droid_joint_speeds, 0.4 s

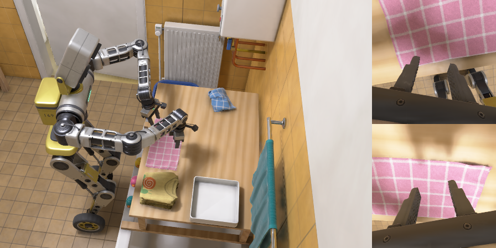R joints 91 12 -102 62 -80 83 37, 533 -66 904, -7 0 -100, 20 -98 -2, 46. L joints 92 29 -101 113 -105 78 57, 414 67 909, 22 -2 -98, -49 -87 -9, 46. Torso joints 403. Base. Camera 545 -1208 2484, 2 62 -78, 100 2 4

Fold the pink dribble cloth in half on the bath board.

[-0.10, -0.35, -0.01, -0.48, 0.02, -0.01, 0.30, 0.58, -0.13, -0.45, 0.01, -0.27, -0.08, 0.02, 0.84, 0.58, -0.002, 0.000, 0.000, 0.000]
